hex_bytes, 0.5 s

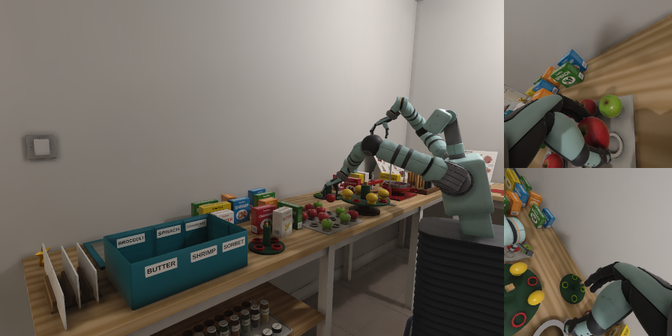R 718 66 1679, 0 100 0, -83 0 56, 55, tips 13 5 104, 18 73 105, 3 73 105. L 421 387 1552, 0 100 0, 100 0 -9, 46, tips 13 -8 105, 18 -66 105, 3 -67 105. Base. Camera 479, 0 15 99, 100 -1 0

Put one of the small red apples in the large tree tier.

7FB7FF8008008008004DA800800800800800800800800800BE7BB94A480E7F18D49CD800800800800800800800800800800800800
